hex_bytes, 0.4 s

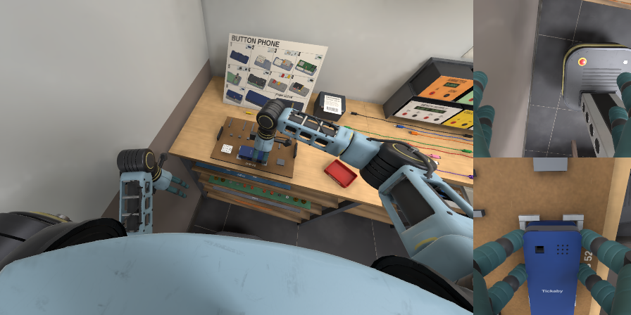R 98 553 337, 0 100 0, -27 0 -96, 43, tips 19 -29 130, 19 30 131, -19 29 131, -19 -29 131. L -263 587 202, 0 100 0, 99 0 -12, 112, tips 19 66 131, 19 -66 131, -19 -66 131, -19 66 131. Base. Camera 1440, 0 86 50, 100 0 0

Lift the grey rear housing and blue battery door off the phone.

8447BE7A3800800800C04800800800800800800800800800800800800800800800800800800000800800800800800800800800800800800800800800800
